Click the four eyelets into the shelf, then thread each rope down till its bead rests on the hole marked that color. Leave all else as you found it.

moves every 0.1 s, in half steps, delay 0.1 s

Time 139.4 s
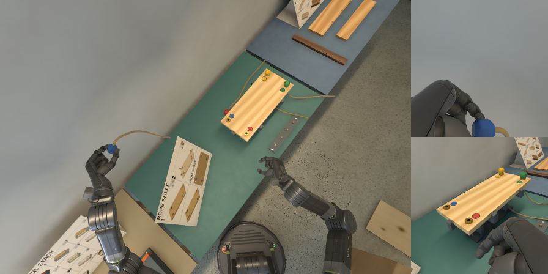C570 R531759299435574517526500597015t515526624i515567626m507544574r490540566l479539559e613772238 L399666299532529590594501467014t515474624i516435626m507455563r490457556l478458551e401715201

L587434469511508496500
L600466462506512499500e506486501
L609484456502514500500e501494494
L611502454500516500500
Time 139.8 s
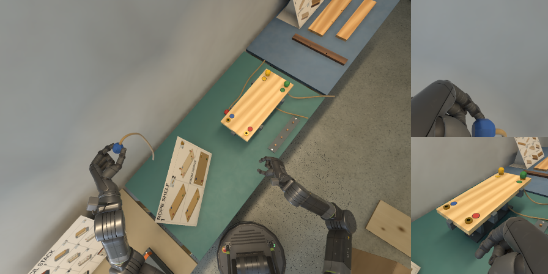C570 R532759299435574517526500597015t515526624i515567626m507544574r490540566l479539559e613772238 L414655294536523590593501463014t515474624i516435625m507455563r490457556l478458551e404712202

L609510456498518500500
L604528461495520503500
L599542464491522508500
L585564469486522511500e490514492
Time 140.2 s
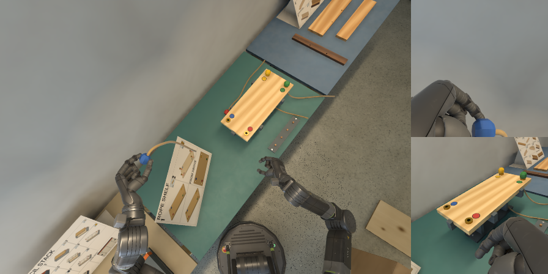C570 R532758299435574517526500597015t515526624i515567626m507544574r490540566l479539559e613772239 L436658285546524585588501452014t515474624i516435625m507455563r490457556l478458551e404712202

R500500498 L572580474483522514500
R498508498 L555594480479520517500
R496518499 L544600486478520519500
R492528500 L541604489476520520500
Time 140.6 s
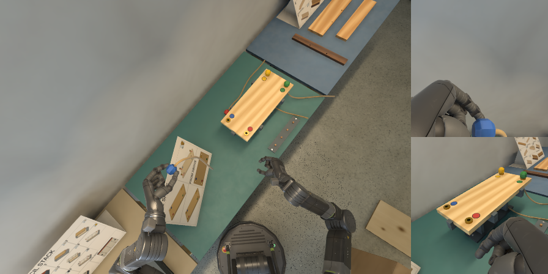C570 R531760299435574517526500597015t515526624i515567626m507544574r490540566l479539559e613773238 L452677280555540573579503439014t515474624i516435625m507455563r490457556l478458551e401718200

R490534502 L539604492478518519500
R488538503 L541604491478518519500e490524494
R488540503 L542604495478518519500e496522501
R490538502 L549596510481516516500e506520517
